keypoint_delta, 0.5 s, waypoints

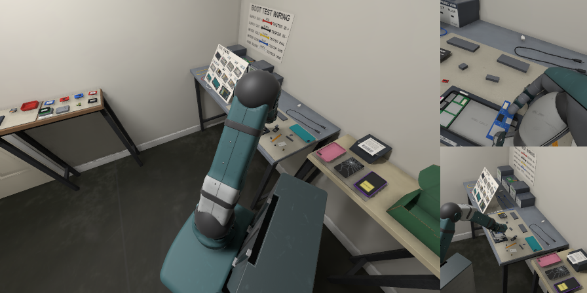R 246 606 690, -28 88 38, 88 8 46, 19, tips 15 22 124, 15 69 126, 7 44 69. Base. Head -59 50. Camera 1540, 0 77 64, 100 0 0

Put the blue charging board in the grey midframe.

R498500500516502507489499493t500504500i500496499m500500500 B482500509 E500500
